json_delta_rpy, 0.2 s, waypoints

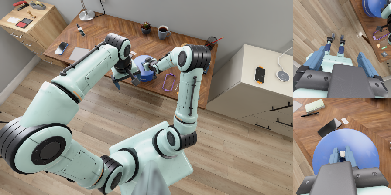R 525 -241 117, 76 13 -64, 17 -99 0, 20. L 292 -56 340, 0 0 -100, 0 -100 0, 94. Camera 6 -23 836, 33 -15 -93, -42 -91 0

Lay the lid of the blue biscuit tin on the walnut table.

{"right": {"position": {"x": 0.4, "y": 0.8, "z": 20.3}, "rotation": {"roll": 0.0, "pitch": -0.1, "yaw": 0.0}, "grip": 0.00}, "left": {"position": {"x": 0.1, "y": 0.0, "z": 0.3}}}
